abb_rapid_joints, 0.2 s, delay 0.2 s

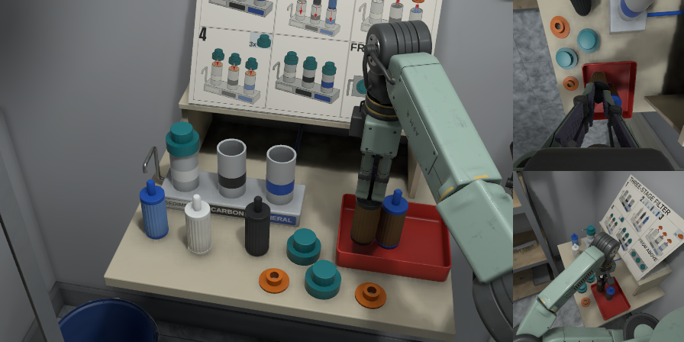R joints -87 106 53 133 52 103 116, 487 67 159, 0 0 -100, 13 -99 0, 12. Torso joints 558. Base. Camera 398 799 791, 28 -71 -65, -93 -38 1
MoveAbsJ [-87.2,106.4,52.6,132.8,51.7,103.5,116.4], vmax, fine, tool0;
g_MoveTo 12.3;
Set_torso [557.8];
Set_base [0.0,0.0,0.0];

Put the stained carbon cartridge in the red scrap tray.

MoveAbsJ [-87.6,104.1,55.6,136.0,55.0,101.7,115.7], vmax, fine, tool0;
g_MoveTo 9.2;
Set_base [-0.2,0.0,0.0];
